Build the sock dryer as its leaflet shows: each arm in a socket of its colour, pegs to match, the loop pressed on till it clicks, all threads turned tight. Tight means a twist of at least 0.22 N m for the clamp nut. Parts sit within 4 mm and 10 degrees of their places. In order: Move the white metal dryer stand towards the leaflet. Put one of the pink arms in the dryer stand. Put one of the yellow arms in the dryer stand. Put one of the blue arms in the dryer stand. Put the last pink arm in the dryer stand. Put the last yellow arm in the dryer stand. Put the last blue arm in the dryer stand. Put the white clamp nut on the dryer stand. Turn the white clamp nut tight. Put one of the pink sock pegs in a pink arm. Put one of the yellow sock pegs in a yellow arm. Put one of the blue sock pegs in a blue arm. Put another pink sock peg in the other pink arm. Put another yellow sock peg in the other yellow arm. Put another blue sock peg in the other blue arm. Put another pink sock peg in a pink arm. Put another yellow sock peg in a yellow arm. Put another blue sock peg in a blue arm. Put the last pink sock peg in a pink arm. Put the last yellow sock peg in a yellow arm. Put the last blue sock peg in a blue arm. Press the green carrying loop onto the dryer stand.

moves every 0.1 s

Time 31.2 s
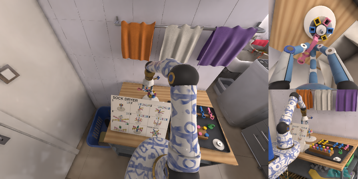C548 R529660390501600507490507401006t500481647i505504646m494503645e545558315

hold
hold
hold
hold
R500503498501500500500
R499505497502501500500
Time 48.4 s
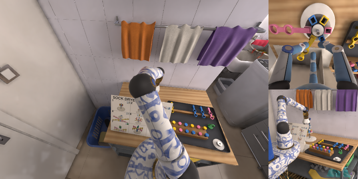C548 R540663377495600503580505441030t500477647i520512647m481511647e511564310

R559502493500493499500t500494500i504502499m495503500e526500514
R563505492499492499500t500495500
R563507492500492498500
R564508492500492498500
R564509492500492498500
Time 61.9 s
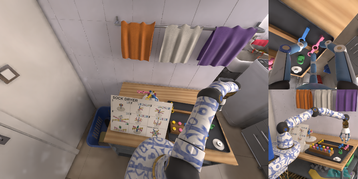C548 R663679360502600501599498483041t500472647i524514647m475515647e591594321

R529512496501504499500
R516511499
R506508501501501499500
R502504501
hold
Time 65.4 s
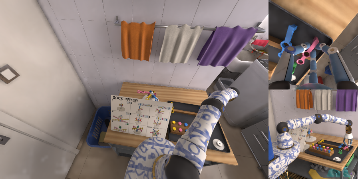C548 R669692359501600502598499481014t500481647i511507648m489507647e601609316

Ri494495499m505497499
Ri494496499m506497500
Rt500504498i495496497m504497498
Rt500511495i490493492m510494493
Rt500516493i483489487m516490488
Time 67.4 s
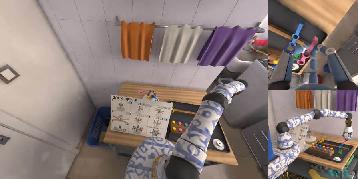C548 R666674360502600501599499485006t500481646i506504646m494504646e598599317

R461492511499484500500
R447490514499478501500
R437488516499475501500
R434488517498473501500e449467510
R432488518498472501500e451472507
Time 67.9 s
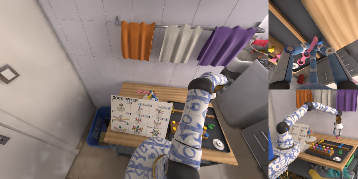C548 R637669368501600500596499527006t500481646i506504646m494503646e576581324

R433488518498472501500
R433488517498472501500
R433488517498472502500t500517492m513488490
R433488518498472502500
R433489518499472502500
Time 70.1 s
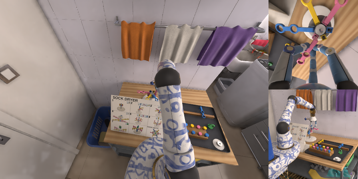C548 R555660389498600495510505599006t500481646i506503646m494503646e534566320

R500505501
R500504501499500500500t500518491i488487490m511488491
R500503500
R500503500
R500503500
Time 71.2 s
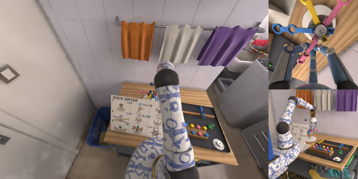C548 R555664389498600493510507599006t500481646i506503646m494503646e534568322

R500509500
R500508500
R501505500t500514494i491491494m508492494
Rt500505498i497496498m503497498
Rt500499500i501500500m499500500
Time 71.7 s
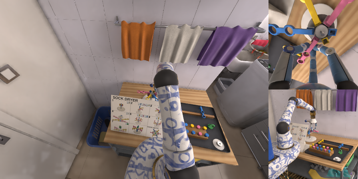C548 R555667389498600493510507599007t500480647i506504646m493504646e535570323

Rt500499500i501500500m499500500
Rt500499500i501501500m498501500
Rt500498500i502501500m498501500
Rt500495500i507503500m493504500
Rt500492499i514507499m487507500
Rt500495500i512506500m489506501
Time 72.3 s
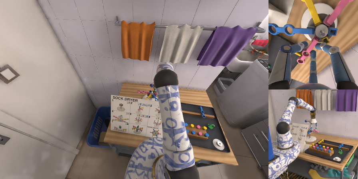C548 R555667389498600493510507599026t500472646i515509646m485509646e534570323

Rt500499500m493504501
Rt500503500i503502501
Rt500505500
hold
Rt500503500
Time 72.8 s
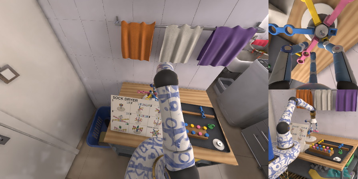C548 R555667389498600493510507599031t500476647i520511647m480511647e534570323

hold
R500499500
R500491499
R500482494500503499500e494490492
R504479475500516499500e489476480
R509483456500531498500t500497500i502501500m498502500
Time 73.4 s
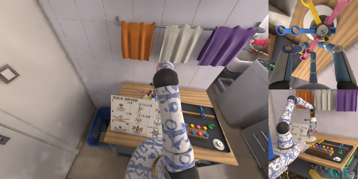C549 R556662385499600494519506598030t500477647i520512647m480511647e532565318

R518493449500545497500t500494500i504503500m495503500
R526504453500553497500t500495500
R535514468500556498500
R542521483500556498500
R548527501500554498500i501500500e507526526
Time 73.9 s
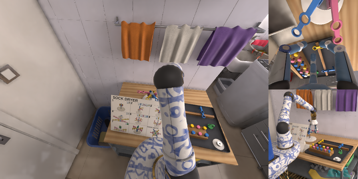C548 R571665366498600497590503544041t500472647i524514647m476514647e531558312

R549531514501550498500e512537534
R543533520501539498500
R533531520501527499500
R519526514502515499500
R509519508502506499500
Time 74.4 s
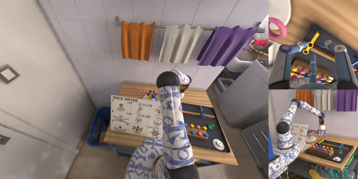C549 R590680374499600499598500482041t500472647i525514647m475514647e539576327

R502511503
R500505501501500500500
hold
R500500500
hold
hold
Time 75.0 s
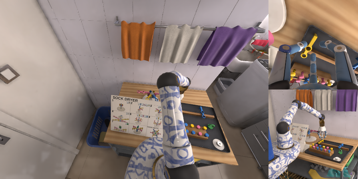C548 R590684375500600500598500480041t500472647i525514647m475514647e540577328

R500504499
R501509499
R501515499499499500500
R501518499
R500515499
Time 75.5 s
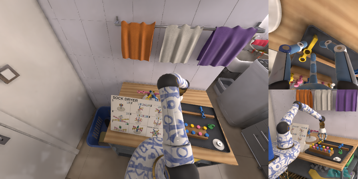C548 R591690374500600499598500481041t500472647i525514647m475514647e541581330

R500509499
R500504500
hold
R500500500
Rt500503500i497498500m503498500
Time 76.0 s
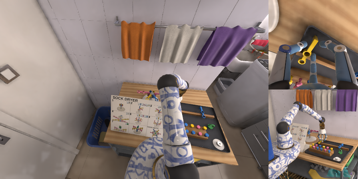C548 R591692374500600499598500481041t500472647i525514647m475514647e541582330

Rt500505500i495497500m505497500
Rt500505500
Rt500505500i495497500m505497500
Rt500505500i495497500m505497500
Rt500505500i495497500m505497500
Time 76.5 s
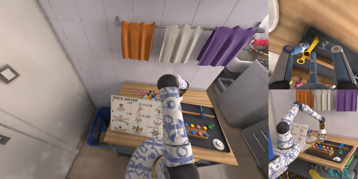C548 R591692374500600499598500481025t500480647i518510647m482510647e541582330

Rt500505500i495497500m505497500
Rt500505500i495497500m505497500
Rt500500499i495497500m505497500
Rt500499499i494496499m505497499
Ri494495499m506497499
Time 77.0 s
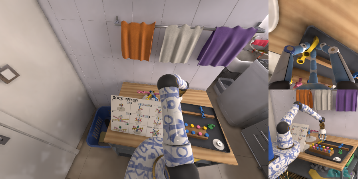C548 R591692374500600499598500481015t500480647i511507647m489507647e541582330

Ri494496499m505497500
Ri495496499m504497500
Ri494496499m505497500
Rt500504498i496497497m504497497
Rt500510496i490493493m511493493
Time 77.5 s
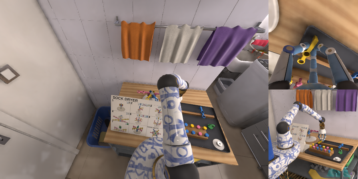C548 R591692374500600499598500481008t500480647i507505647m493504647e541582330

Rt500516493i484490487m516490487
Rt500516492i483489487m517489487
R500499500i483489488
R500496500t500515493m517490488
R500491500i483489488
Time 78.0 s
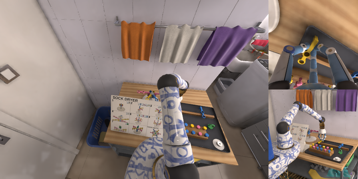C548 R591691374500600499598500481006t500481646i506504646m495504646e541582330

R500482499
R500474499
R500469500
R500470500e494487492
R501477500500500500500
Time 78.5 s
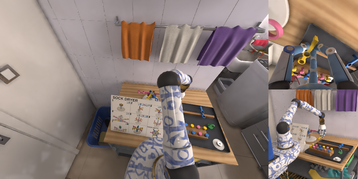C548 R591677374500600500598500481006t500481646i506504646m495504646e539574326

R500485500
R500493500
hold
hold
R499491501500498500500
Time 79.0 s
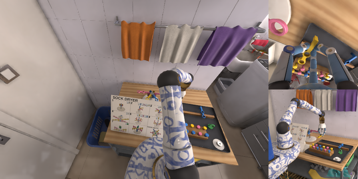C548 R591674374500600500598500482006t500481646i506504646m495504646e539573325

R498481503500494500500
R492469510500480499500
R485462518500465499500
R479466524500454499500
R476476525499448500500e500496497
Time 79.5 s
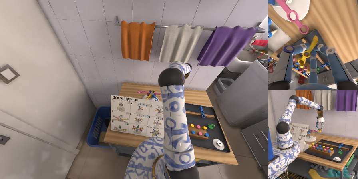C548 R584658383501600500593499536006t500481646i506504646m495504646e538566321

R474484524499446500500
R473489522499445499500
R472493520500445499500
R471496519500446500500
R469498518499446500500
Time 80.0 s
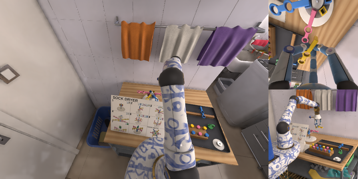C548 R569654394503600500520500598006t500481646i506504646m495504646e539566321

R468500516499446500500e496506504
R468503514499446500500
R467505512499447500500
R470507509499453500500
R474509506499461500500
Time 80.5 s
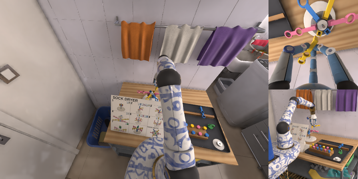C548 R552657400504600499434503575006t500481646i506504646m495504646e537569323

R483510504499474500500
R491511502500486500500
R497508500500494500500
R499504499
hold
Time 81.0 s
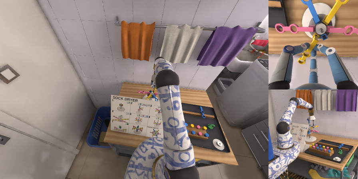C548 R549661400504600499420504560006t500481646i506504646m495504646e536571324

R500501500
R500500500
hold
hold
R499501500500501499500
R499502500
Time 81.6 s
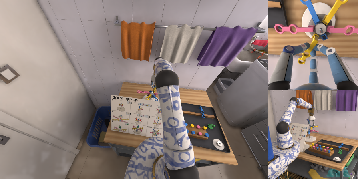C548 R548661400505600499421504561006t500481646i506504646m495504646e536571324

R499503500
R500503500
R500504500
R500504500
hold
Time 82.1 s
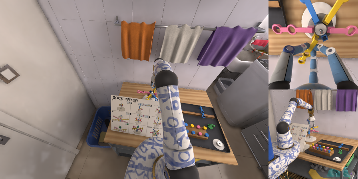C548 R548663400505600499421504561006t500481646i506504646m495504646e536572325

hold
hold
R500502500
R500505500
R499508500
R499509500
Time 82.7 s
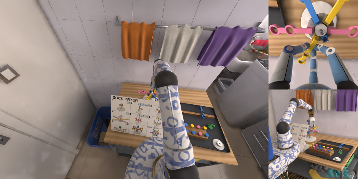C548 R548666401505600499421504561006t500481646i506504646m495504646e536573325

R500508500
R500505500t500511495i487492491m513492491
R500502500t500504498i495497497m505497497
Rt500499500i501500500m499500500
Rt500499500i501501500m499501500
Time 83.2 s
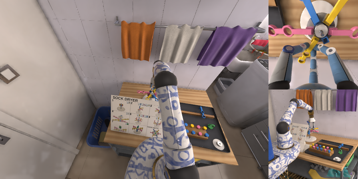C548 R548667401505600499421504561009t500479646i507505646m494505646e535574326

Rt500499500i502501500m499501500
Rt500498500i502501500m498501500
Rt500494500i506503500m494503500
Rt500492500i511506500m487507500
Rt500496500m489506500
Rt500500501
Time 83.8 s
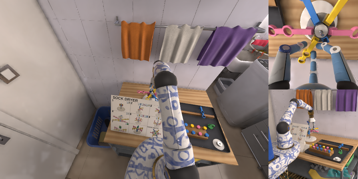C548 R548667401505600499421504561029t500472646i516510646m484510646e535574326

Rt500503500
Rt500504500
Rt500504500
Ri501500500
Rt500501500
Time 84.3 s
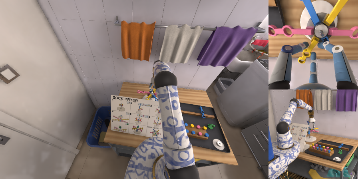C548 R548667401505600499421504561030t500477647i519512646m481512646e535574326

R500498500
R502491499500501500500
R507483497500505500500
R525482490500519500500
R546486483501533500500t500497500i503501500m497501500e510486492
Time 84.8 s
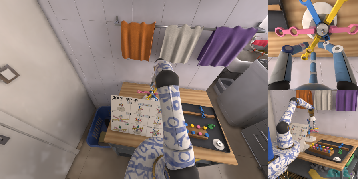C548 R553662399505600499429504570030t500477647i520512646m481512646e537571324

R560493478501543501500t500494500i505503500m495502500e515489493
R564500477501546501500t500495500e518493496
R565506476501547501500e521498500
R565509476501547500500
R564511476501547500500
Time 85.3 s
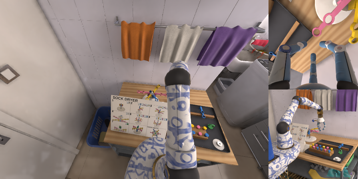C548 R585663387502600499503501600041t500472647i525515646m476514646e547568322

R564512477501547500500
R564513477501547501500
R564514476501546501500
R565515476501546500500
R563516477501546500500e533525505
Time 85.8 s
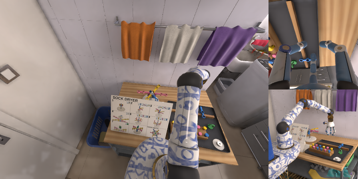C548 R619670375500600499578500563041t500471647i525515646m476514646e563575325

R563517477501546500500e536529504
R561518478501544500500e539531501
R555518479500540500500
R546518483500533500500
R531516489501522500500
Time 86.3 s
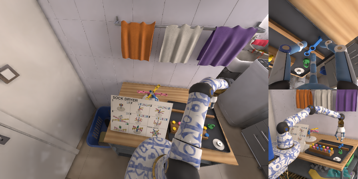C548 R649679364499600499600501492041t500471647i525515646m476514646e583591325

R517514494501512500500
R506509498501505499500
R501504500
hold
hold
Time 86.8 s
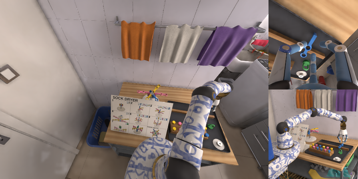C548 R654683362500600501598501481041t500471647i525515646m476514646e586595324

hold
R500505500
R500510500
R500516500499499500500
R500518500
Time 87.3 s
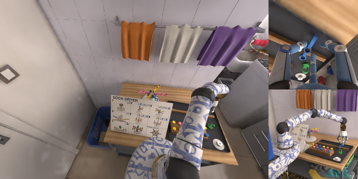C548 R653688362499600500598500482041t500471647i525515646m476514646e587597324

R500515500
R499510500
R499504500
R500501500
hold
Rt500503500i498499500m502499500
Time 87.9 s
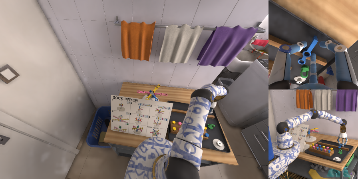C548 R653692362500600500598500482041t500472647i525515646m476514646e587600325

Rt500505500i496498500m504498500
Rt500505500
Rt500505500i496498500m504498500
Rt500505500i496498500m504498500
Rt500505500i496498500m503498500
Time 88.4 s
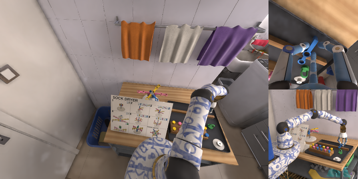C548 R653692362500600500598500482028t500479647i519512646m481511646e588600325

Rt500505500i496497500m504498500
Rt500505500i496497500m504497500
Rt500503500i496497500
Rt500500499i496497500m504497500
Ri495497500m504497500
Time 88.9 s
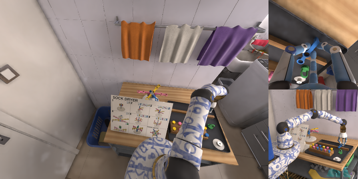C548 R653692362500600500598500482019t500482647i515509647m486509647e588600325

Ri495496499m504497500
Rt500501500i495496499m504497500
Ri495496499m504497500
Rt500501500i495497500m504497500
Ri495496500m501499500
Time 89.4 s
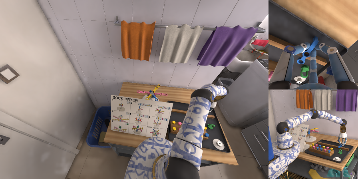C548 R653692362500600500598500482012t500481647i510507648m491506647e588600325

Ri495496499
Rt500503499i498497499m502498499
Rt500509497i492494494m510494495
Rt500514494i485490489m516490490
Rt500518491i481488486m519488487
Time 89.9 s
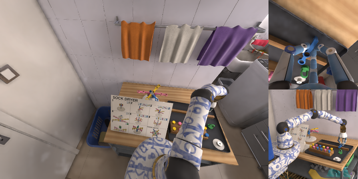C548 R653692362500600500598500482007t500482647i506505646m494505646e588600325

R500496500i483488488m517489488
R500491500
R500482500
R500474499m516488488
R499470499
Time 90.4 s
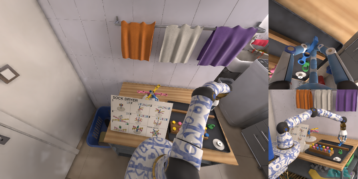C548 R654683362500600500598500482006t500482647i505505646m494505646e587596324

R499469500
R500476500
R500484500
R500493500
hold
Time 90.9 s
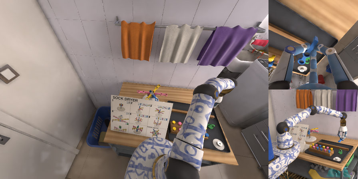C548 R653674362500600500598500482006t500482647i505505646m494504646e586590323

hold
Ri485488488
hold
R497495501500498500500
R493488503500493500500
R479481507500481500500e480483503
R461476512500465499500
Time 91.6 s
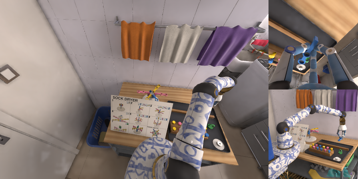C548 R649670364500600500600500494006t500482647i505505646m494504646e582587323

R446475518500452499500i486487489m515487488
R439478520500446499500
R437482520500443500500
R437484520499442500500
R437486521499442499500e467478493
